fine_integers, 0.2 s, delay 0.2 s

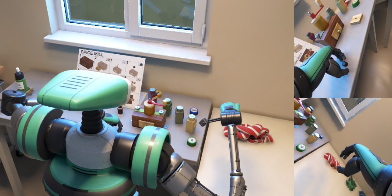R 430 -420 252, 41 -20 -89, 89 29 35, 33, tips 15 23 124, 24 71 125, 6 71 125, -10 40 66, -21 39 60. L 452 132 15, 0 0 -100, -70 71 0, 33, tips 15 -23 125, 23 -70 125, 6 -71 125, -10 -40 66, -21 -39 59. Base. Camera -641 -399 1064, 79 25 -57, 30 -95 0
42991,-41991,25160,16339,21118,1300,3327,1509,2267,12398,2396,7086,12522,614,7104,12515,-1005,4038,6614,-2148,3885,5962,45201,13182,1494,11898,-29074,-30,3312,1523,-2251,12471,2348,-7028,12549,577,-7097,12539,-1014,-3987,6584,-2105,-3918,5931,0,0,0

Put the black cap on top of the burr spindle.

43014,-41980,25154,16338,21120,1296,3347,1523,2277,12400,2403,7157,12523,616,7092,12513,-1008,4045,6619,-2124,3882,5967,44981,13250,1564,11899,-29078,-18,1677,1517,-3180,12474,2349,-6195,12553,653,-6259,12542,-1022,-3977,6580,-2117,-3926,5949,0,3,3
